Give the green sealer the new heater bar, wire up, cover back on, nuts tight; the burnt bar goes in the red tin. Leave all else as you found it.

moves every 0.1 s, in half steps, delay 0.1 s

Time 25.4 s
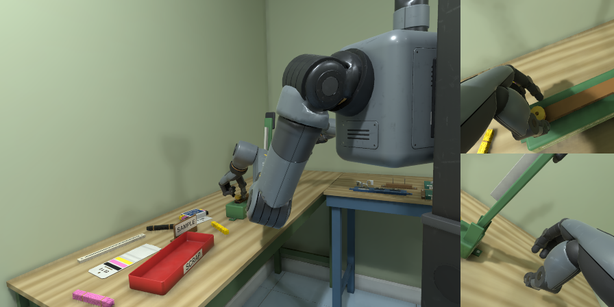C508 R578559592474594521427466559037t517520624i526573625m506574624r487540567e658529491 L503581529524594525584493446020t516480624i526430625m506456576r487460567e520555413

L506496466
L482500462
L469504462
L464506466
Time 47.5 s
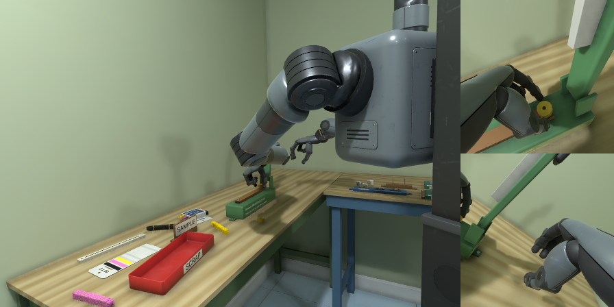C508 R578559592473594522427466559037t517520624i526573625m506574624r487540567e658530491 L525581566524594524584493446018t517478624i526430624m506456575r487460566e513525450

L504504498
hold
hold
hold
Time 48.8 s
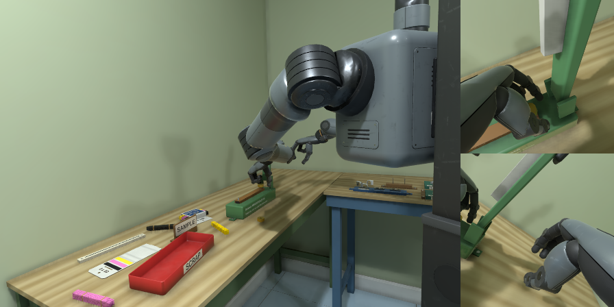C508 R578559593473594521427466559037t517520624i526573625m506574624r487540567e658530491 L532581569524594524584493446019t517478624i526430624m506456575r487460566e517523453

L430500460t499500500i500501500
R492494488 L440504500i499511499
L484498532
L522504536i500501500
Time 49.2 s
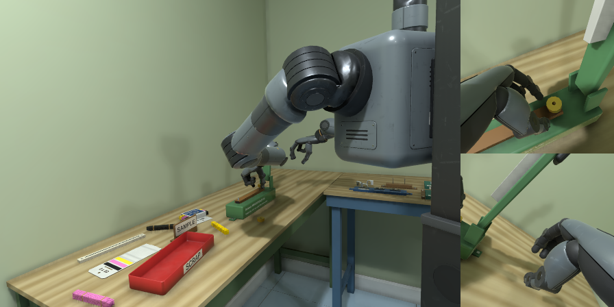C508 R577558592473594522427466559037t517520624i526573625m506574624r487540567e658530491 L521581562524594525584493446018t517477624i526429625m506456575r487460566e508525447

R510506502 L542504533i500499500
L541502525
L533498504t504496500
L527494478
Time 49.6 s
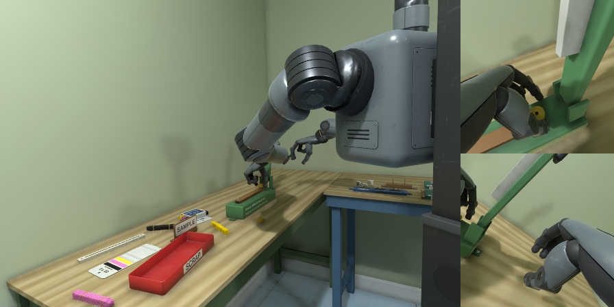C508 R578559592473594522427466559037t517520624i526573625m506574624r487540567e658530491 L526581569524594525584493446021t515481624i526430625m506456575r487460566e518522453

L508494465
L482498462t499500500e474502488
L467502463t499500500
L465504464i500503500
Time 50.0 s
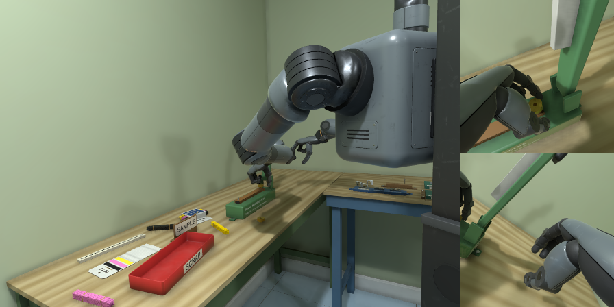C508 R578559592473594522427465559037t517520624i526573625m506574624r487540567e658530491 L529580566524594525584493446020t517477624i526427625m506456575r487460566e513524450

L469502486i500504500
R502498495 L472500511
L495500527
L520504528i500499500
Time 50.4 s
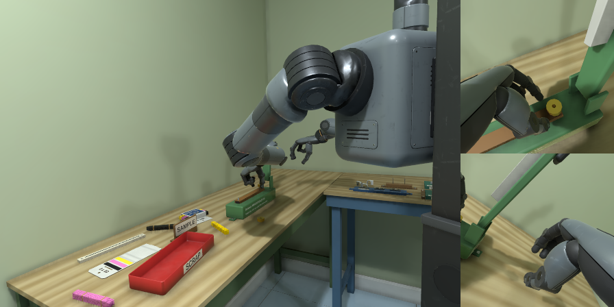C508 R578559592473594522427466559037t517520624i526573625m506574624r487540567e658530491 L522581563524594525584493446018t517478624i526430625m506456575r487460566e509525447

L535502528i500499500
L535502523t502498500
L533498504t502496500
L530494479
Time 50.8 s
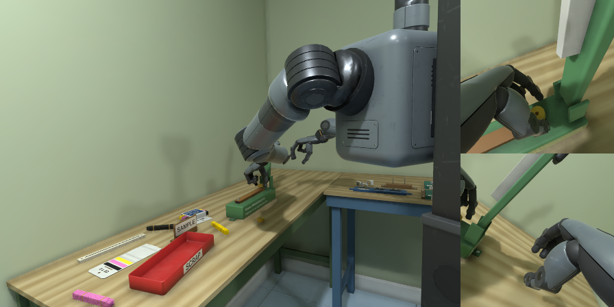C508 R578559592473594522427465559037t517520624i526573625m506574624r487540567e658530491 L527581570524594525584493446020t516479624i526429625m506456575r487460566e518522453

L508494465t500499500
L482498462
L469502462e468502484
L468504466
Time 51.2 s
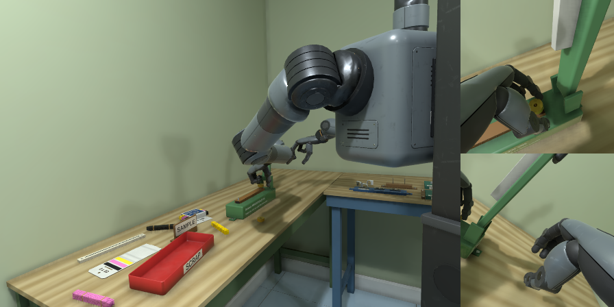C508 R578559592473594522427465559037t517520624i526573625m506574624r487540567e658530491 L528580566524594525584493446019t517477624i526427625m506456575r487460566e513525450

L470502488i500504500
L473502513i500501500
L495500527
L520502528
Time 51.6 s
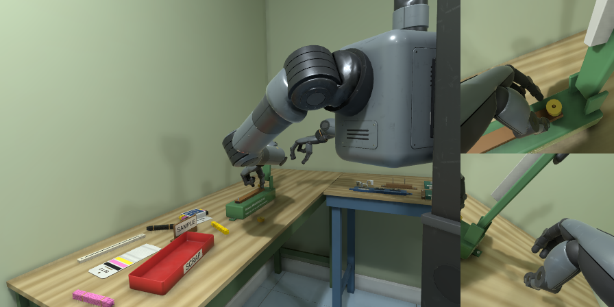C508 R578559592473594522427466559037t517520624i526573625m506574624r487540567e658530491 L521581563524594525584493446018t517477624i526430625m506456575r487460566e508524448

L534502526
L534502521
L533500504t502496499
L531494481
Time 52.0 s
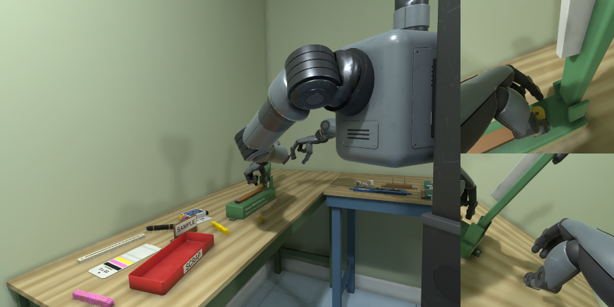C508 R578559592473594522427465559037t517520624i526573625m506574624r487540567e658530491 L527581570524594525584493446020t516479624i526429625m506456575r487460566e517522453

L508494465
L481496460t500501500
L469502462
L468504466
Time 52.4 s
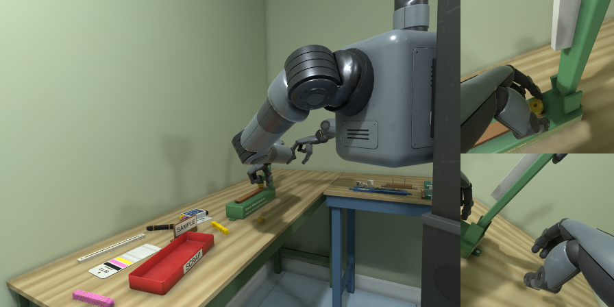C508 R578559592473594522427465559037t517520624i526573625m506574624r487540567e658530491 L528580566524594525584493446019t517477623i526427625m506456575r487460566e513525450

L477502484i500503499e492492502
L487500506
L503500521
L520504519
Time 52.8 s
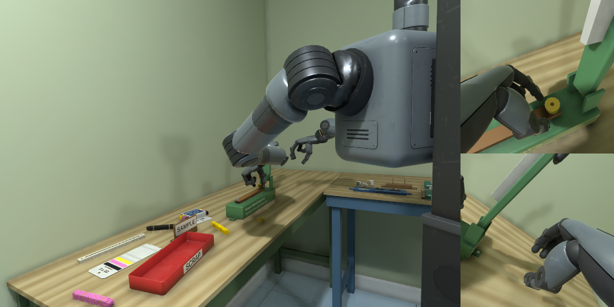C508 R578559592473594522427466559037t517520624i526573625m506574624r487540567e658530491 L523581562524594525584493446019t517478623i526430625m506456575r487460566e508525447

L519502511
hold
hold
hold
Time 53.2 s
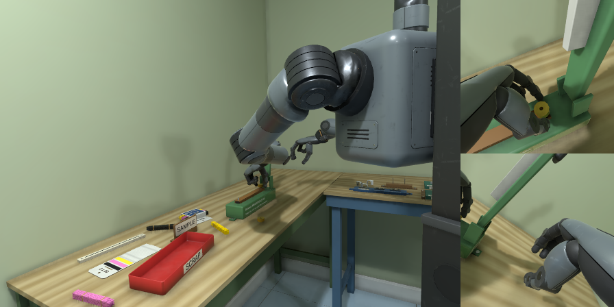C508 R578559592473594522427466559037t517520624i526573625m506574624r487540567e658530491 L526581566524594525584493446019t517478623i526430624m506456575r487460566e513524450

hold
hold
hold
L499498494
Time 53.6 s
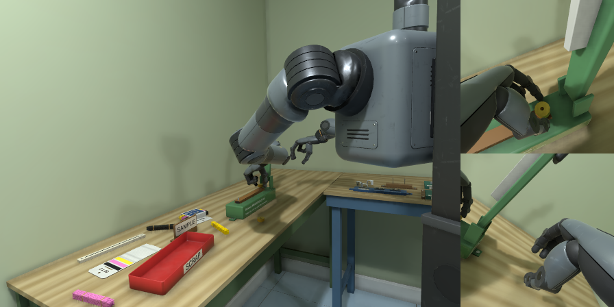C508 R578559592473594522427466559037t517520624i526573625m506574624r487540567e658530491 L525581566524594525584493446019t517478623i526430624m506456575r487460566e513524450

L499498494
hold
hold
L505500496498500501500t500499500i500501500
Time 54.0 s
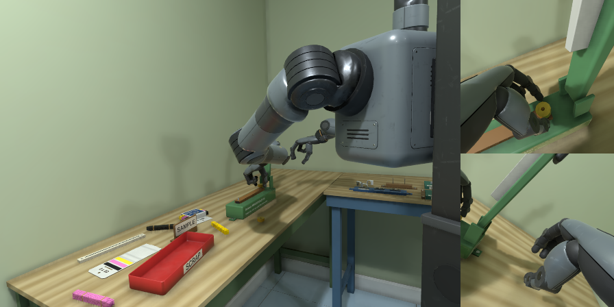C508 R578559592473594522427466559037t517520624i526573625m506574624r487540567e658530491 L525581566524594525584493446019t517478623i526430624m506456575r487460566e512524450

L505502496t500496500i500503500
L505500496
Lt500496500i500503500
Lt500496500i500503500
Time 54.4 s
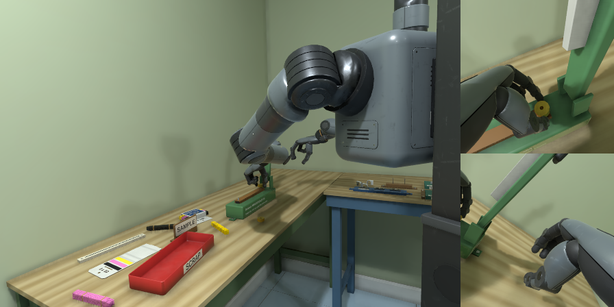C508 R578559592473594522427466559037t517520624i526573625m506574624r487540567e658530491 L526581566524594524584493446014t517475623i525432624m506456575r487460566e513524451

Li500503500
Lt500501500i500499500
Lt501496499i500504499m500500499
Lt501491498i499508498m500500497r500500497
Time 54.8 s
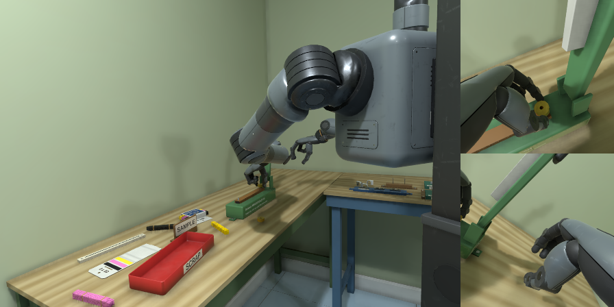C508 R578559592473594522427466559037t517520624i526573625m506574624r487540567e658530491 L526581566524594524584493446013t517474624i525433625m506456575r487460566e513523451

Lt501488497i499512497
Lm500500497r500500497
Lt502488497i499511497m500500497r500500497
Lm500500497r500500497
